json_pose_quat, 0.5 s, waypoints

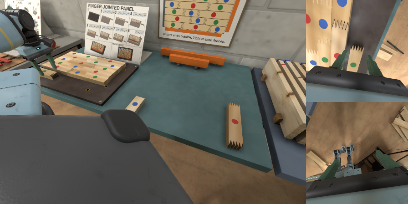R 305 -305 1158, 0 0 -100, 0 -100 0, 110. L 64 828 909, -1 1 -100, -83 -56 1, 58. Base. Head 57 44. Camera 181 70 1242, 39 61 -69, 84 -54 0
{"right": {"position": [0.305, -0.305, 1.158], "rotation": [0.000, 1.000, 0.000, 0.000], "gripper": 0.110}, "left": {"position": [0.064, 0.828, 0.909], "rotation": [0.002, -0.884, 0.467, 0.009], "gripper": 0.058}, "base": [0.000, 0.000, 0.000], "head": [0.998, 0.765]}

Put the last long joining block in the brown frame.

{"right": {"position": [0.305, -0.306, 1.158]}, "left": {"position": [0.127, 0.749, 0.946], "rotation": [0.003, -0.925, 0.381, 0.006], "gripper": 0.055}}
